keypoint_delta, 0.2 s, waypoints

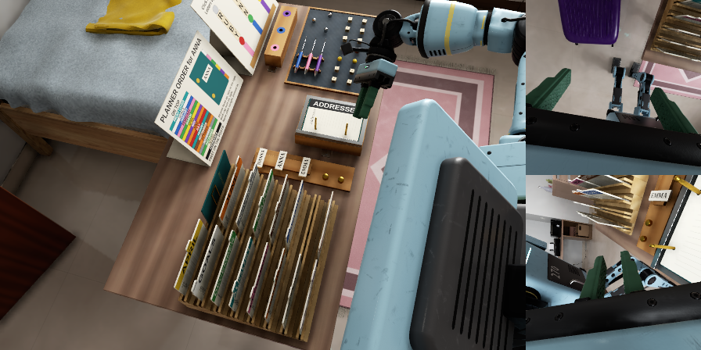R 159 879 587, -36 42 -83, -30 79 53, 22. L -34 648 -67, 0 100 0, 28 0 96, 110. Base. Camera 1036, -8 89 44, 100 9 0

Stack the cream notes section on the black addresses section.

R432459383547551511525533517 L500500500500500500500500500 B500500500
